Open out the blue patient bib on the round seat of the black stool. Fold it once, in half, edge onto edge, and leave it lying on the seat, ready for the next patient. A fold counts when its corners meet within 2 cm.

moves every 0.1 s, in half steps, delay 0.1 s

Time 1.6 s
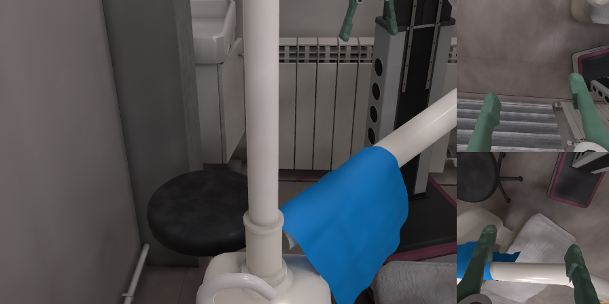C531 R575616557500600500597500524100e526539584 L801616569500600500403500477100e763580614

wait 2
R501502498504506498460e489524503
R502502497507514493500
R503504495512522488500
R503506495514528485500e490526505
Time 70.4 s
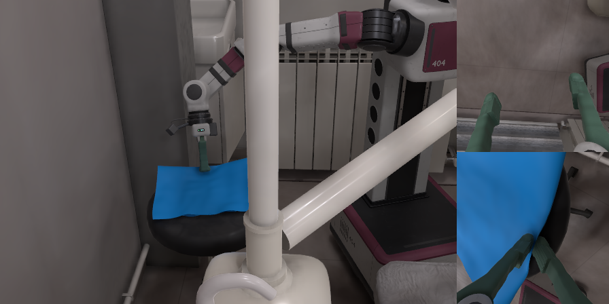C531 R476720584506588454489547588001e522644629 L801688569500600500403500477100e763652614

L501500503
hold
hold
hold
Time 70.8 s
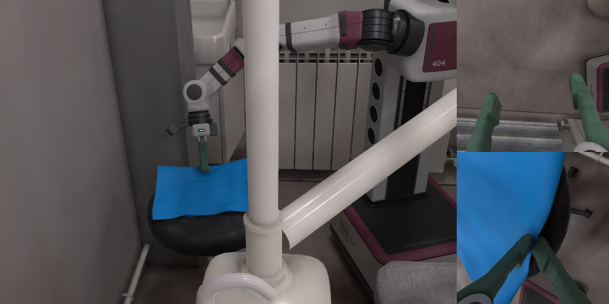C531 R476720583506588454489547588001e522643628 L801688569500600500403500477100e763652615

hold
R500500500
hold
hold
L501500498
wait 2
R500494500e500496500 L499494502e499494502
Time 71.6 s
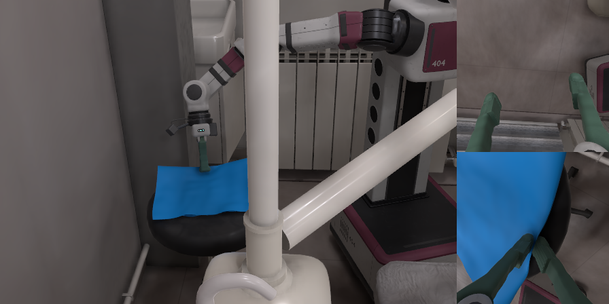C531 R476720583506588454489547588001e522644628 L801688569500600500403500477100e763652614

R500482500e500484500 L499482502e501482503
R500468500e500470500 L500468500e500468500
R500456500e499456502 L500456500e501458498
R500448500e499444502 L500448500e501454498
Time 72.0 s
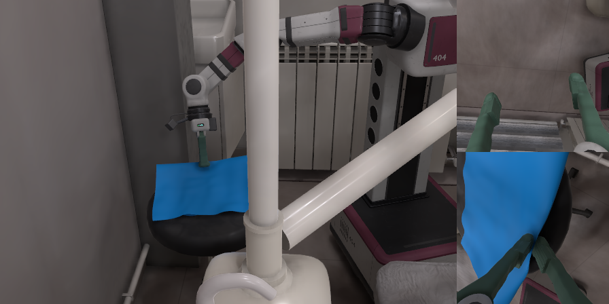C531 R475714583506588454489547588001e522640628 L801683569500600500403500477100e763648615

R500452500e499450502 L500452500e501456498
R500460500e500460500 L500460500e500460500
R500462500e502464501 L500464500e500462500
R500460500e500460500 L500462500e500460500
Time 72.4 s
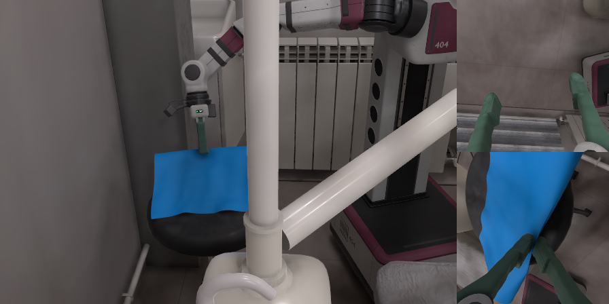C531 R475704583506588454489547588001e522629629 L801673569500600500403500477100e763638614

R500460500e500458500 L500460500e500460500
R500462500e500462500 L500462500e500462500
R500462500e500462500 L500462500e500462500
R500464500e502464501 L500462500e500462500
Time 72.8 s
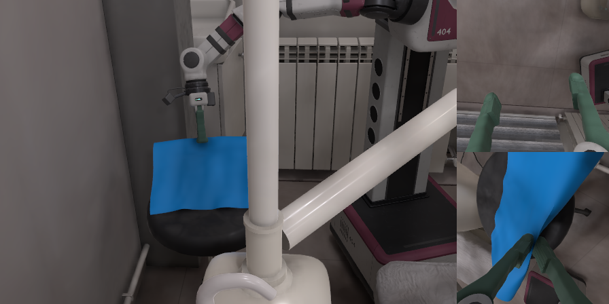C531 R475695583506588454489547588001e522620628 L801664569500600500403500477100e763630614

R500470500e502472501 L500470500e499466502
R502482501e503486499 L500482500e499476502
hold
hold
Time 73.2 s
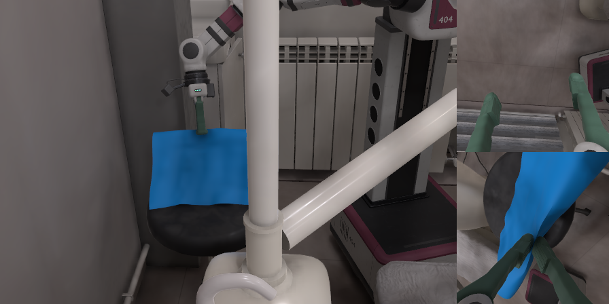C531 R476690583506588454489547588001e522614628 L801658569500600500403500477100e763622614

hold
hold
hold
R497500508506500501500
R496500514517500503500
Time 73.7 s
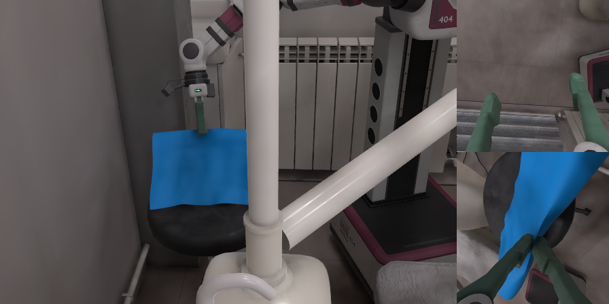C531 R476690583506588454489547588001e522614628 L801658569500600500403500477100e763622614

R498502522526500504500
R498504529533500504500
R496502537536500503500
R494502541537500504500
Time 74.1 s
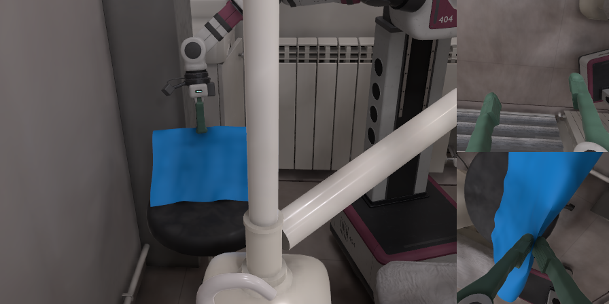C531 R475691588504595470488530595001e521609626 L801658569500600500403500477100e763622614

R494502548536498506500
R493502557535498505500
R493500561533500504500
R491500560528500503500
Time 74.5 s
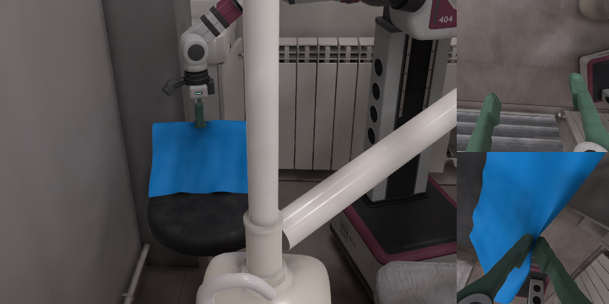C531 R474691599500600497486503599001e520607623 L801658569500600500403500477100e763622614

R494500548518500502500 L500500500
R497500528509500501500
R499498513504500500500
R500500504
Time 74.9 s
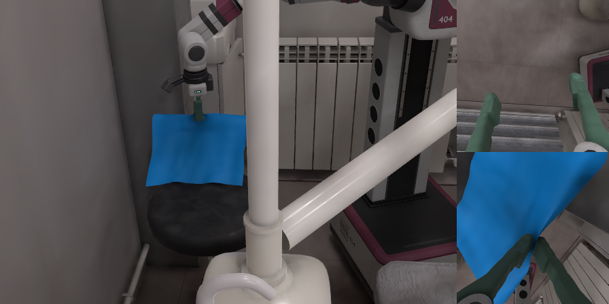C531 R472691609498599511487489598001e520607623 L801658569500600500403500477100e763622614

hold
hold
hold
hold
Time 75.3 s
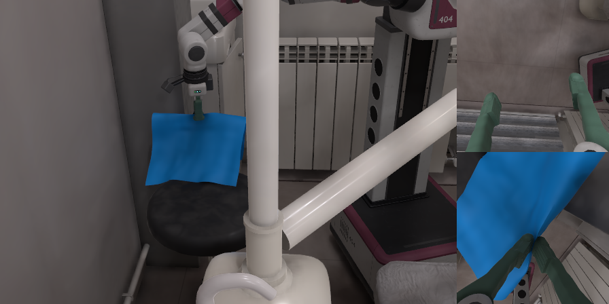C531 R472691610498599512487488598001e520607624 L801658569500600500403500477100e763622614

hold
hold
hold
hold
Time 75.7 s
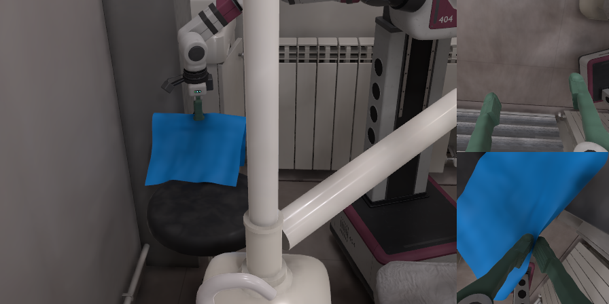C531 R472691610498599512487488598001e520607624 L801658569500600500403500477100e763622614

hold
hold
hold
hold
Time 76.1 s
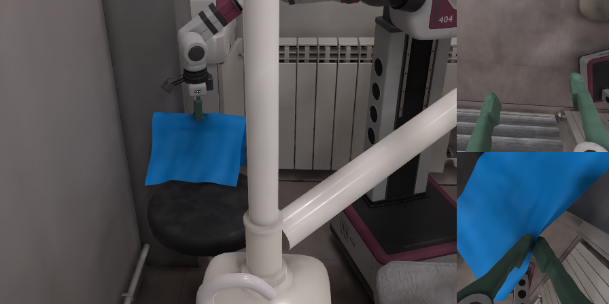C531 R472691610498599512487488598001e520607624 L801658569500600500403500477100e763622614

hold
hold
hold
hold
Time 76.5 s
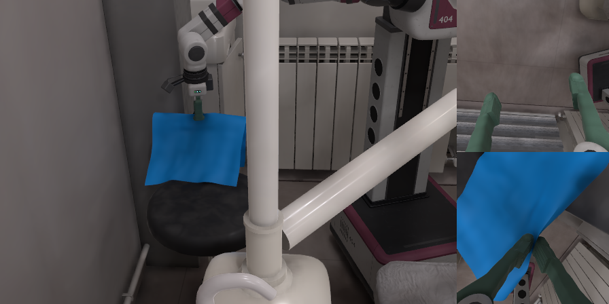C531 R472691610498599512487488598001e520607624 L801658569500600500403500477100e763622614

hold
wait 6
R503502495500498500500
R505506489498496499500
R504512482494492499500
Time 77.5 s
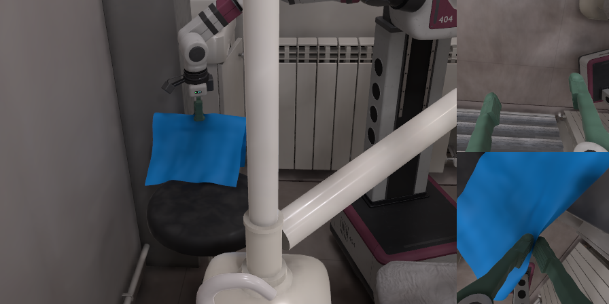C531 R472692609498599512486488598001e520607623 L801658569500600500403500477100e763622614

R505516477492488497500
R505518477493488500500
R505516477493488500500
R504512482494490499500
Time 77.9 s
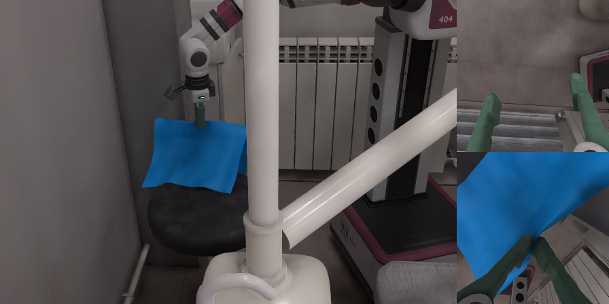C531 R473695604498600506477494597001e521610623 L801658569500600500403500477100e763622614

R504508486494494499500
hold
R501502498500498500500
hold
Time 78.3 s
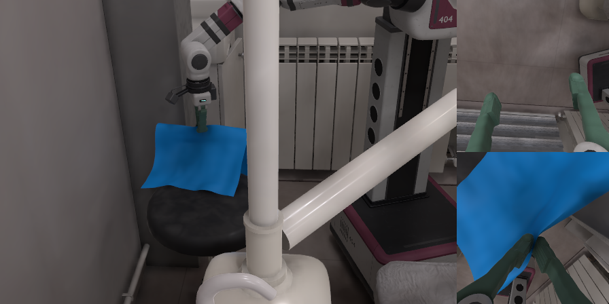C531 R474697602499600503473497596001e521612623 L801658569500600500403500477100e763622614

hold
hold
hold
hold
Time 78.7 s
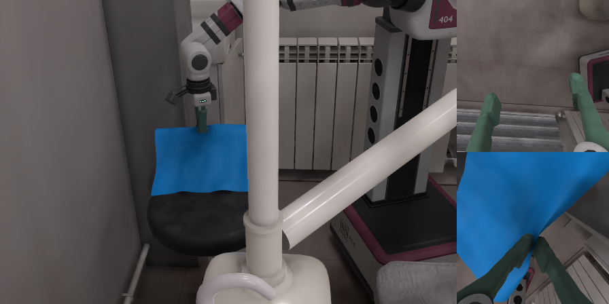C531 R474697602499600503473497596001e521612623 L801658569500600500403500477100e763622614

hold
hold
hold
hold
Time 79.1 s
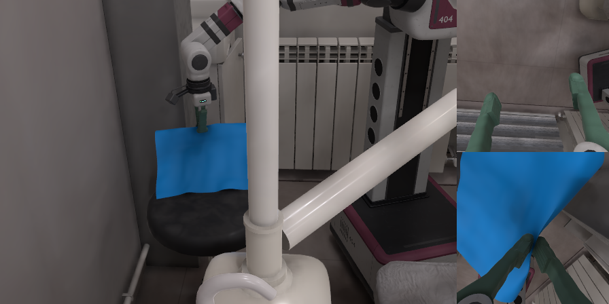C531 R474697602499600503473497596001e521612623 L801658569500600500403500477100e763622614

hold
R500504500 L500506500
R500518500e500518500 L500518500e500518500
R500534500e500534500 L500534500e500536500
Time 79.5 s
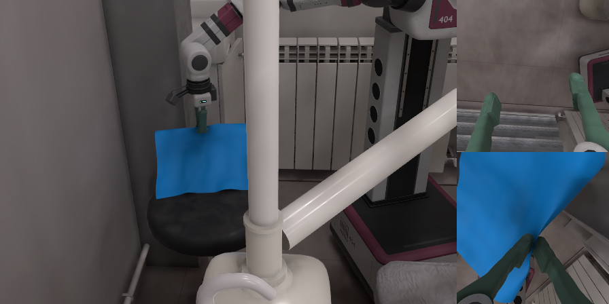C531 R474698602499600503473497596001e521612623 L801659569500600500403500477100e763623614

R500546500e500546500 L500546500e500544500
R500550500e501552498 L500550500e499544502
R499544502e501546498 L500544500e500542500
R500540500e500540500 L500538500e500540500
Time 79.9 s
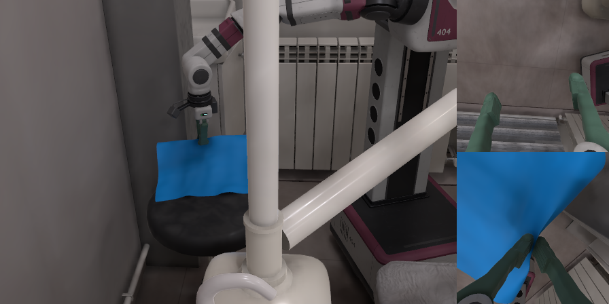C531 R474708602499600503473497596001e521622623 L801670569500600500403500477100e763632615

R500538500e499538502 L500538500e500540500
R500530500e499528502 L500530500e501536498
R500514500 L500514500e501520498
hold
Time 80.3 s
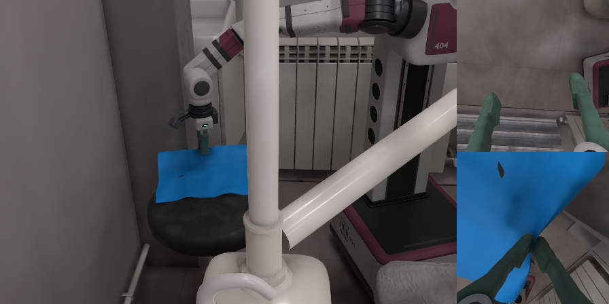C531 R474716602499600503473497596001e521630623 L801677569500600500403500477100e763640615

R500500500
hold
hold
hold
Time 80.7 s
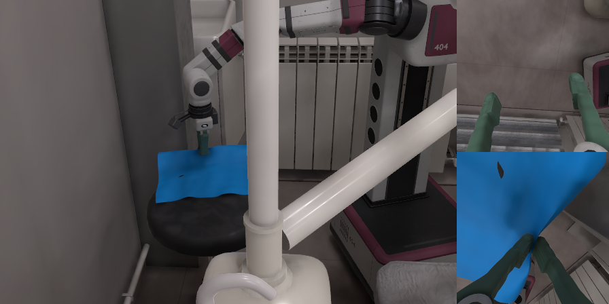C531 R474716602499600503473497596001e521630623 L801677569500600500403500477100e763641615

hold
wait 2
R502500485
R505500465498500499500
R509500447497500498500
